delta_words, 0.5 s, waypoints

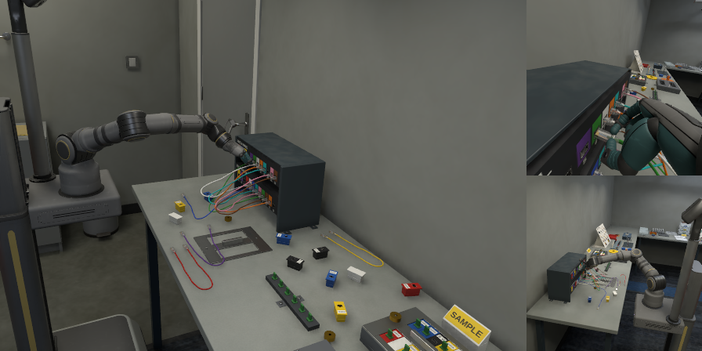R -24 519 1453, 58 78 24, 44 -5 -90, 2, tips 13 28 91, 15 47 93, 6 38 52. Base. Camera 706, 2 36 93, 100 -5 0

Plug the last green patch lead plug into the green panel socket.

R left 19 down 2 near 9 tipaway 1 cw 2 tipright 3 close 2t504517491i504483488m500500500 B500500500
